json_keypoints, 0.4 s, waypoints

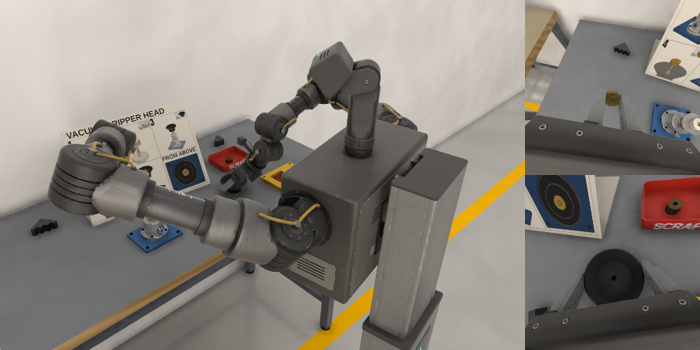R 589 -209 37, 65 7 -76, 10 -100 -1, 91. L 645 328 220, 64 8 -76, -10 -98 -18, 22. Base. Camera -357 896 968, 51 -68 -53, -80 -60 0
{"right": {"points": [511.0, -217.6, 127.6, 583.6, -154.4, 37.1, 594.3, -264.5, 36.5]}, "left": {"points": [568.3, 319.4, 311.6, 643.4, 307.8, 216.3, 647.6, 349.2, 223.9]}, "base": [0.0, 0.0, 0.000]}

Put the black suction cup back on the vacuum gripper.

{"right": {"points": [518.7, -173.2, 183.0, 583.5, -106.5, 91.9, 605.4, -204.9, 91.2]}, "left": {"points": [568.1, 319.7, 311.8, 643.6, 312.4, 217.3, 646.9, 344.9, 223.4]}}
